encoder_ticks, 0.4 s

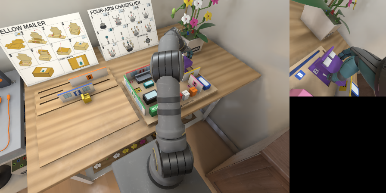R joints 19 41 -22 73 -26 49 69, 476 -389 88, -5 -6 -100, 1 -100 6, 53, tips 13 5 104, 18 71 105, 3 72 105. Torso joints 450. Base. Camera 5 123 613, 53 -28 -80, -48 -88 0
2266,2513,1794,2874,1749,2608,2829,53,13,5,104,18,71,105,3,72,105,450,0,0,2048

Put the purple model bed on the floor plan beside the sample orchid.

2258,2557,1782,2890,1741,2563,2873,39,14,21,103,17,61,104,3,67,104,450,0,0,2048
